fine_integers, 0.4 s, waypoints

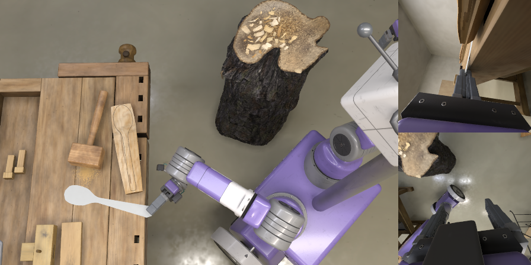R 135 -530 1105, 0 0 -100, -57 -82 0, 94. L 373 388 786, 0 100 1, 0 1 -100, 3. Camera 102 428 2371, 21 -22 -95, -72 -70 0
13514,-52987,110499,29938,-9431,-38,9400,37291,38818,78623,-15656,-33,-15,279

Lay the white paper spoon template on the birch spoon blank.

13514,-52986,110500,29938,-9432,-36,9400,37352,38942,79422,-15666,-27,-18,0
